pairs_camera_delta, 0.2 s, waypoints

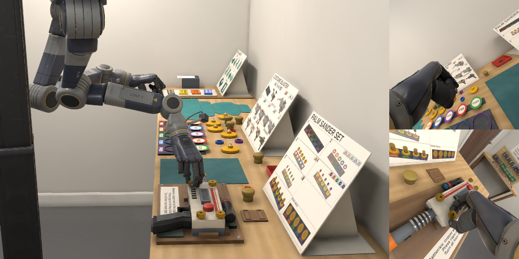R -8 157 1485, -2 96 27, 47 25 -85, 19, tips 12 31 123, 24 65 125, 6 63 124, -10 41 58, -22 40 52. L -126 -122 1889, 63 73 24, -77 62 14, 0, tips 21 -44 80, 17 -48 125, 6 -44 74, -10 -40 66, -22 -39 59. Base. Camera 614, 1 -96 -27

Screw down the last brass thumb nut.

R: position x=-1 y=+1 z=+2 rotation rx=+0.8 ry=-27.4 rz=-7.7 grip=+10 thumb thumb_x=+2 thumb_y=-7 thumb_z=+0 index index_x=+0 index_y=+6 index_z=+0 middle middle_x=+0 middle_y=+5 middle_z=+0 ring ring_x=+0 ring_y=+0 ring_z=+3 little little_x=+1 little_y=-1 little_z=+2 | L: position x=-2 y=-1 z=-2 rotation rx=+0.1 ry=+0.0 rz=-0.1 thumb thumb_x=+0 thumb_y=+0 thumb_z=+1 index index_x=+0 index_y=+0 index_z=+0 middle middle_x=+0 middle_y=+0 middle_z=+0 ring ring_x=+0 ring_y=+0 ring_z=+0 little little_x=+0 little_y=+0 little_z=+0 | base forward=+0 left=+0 turn_left=+0.0
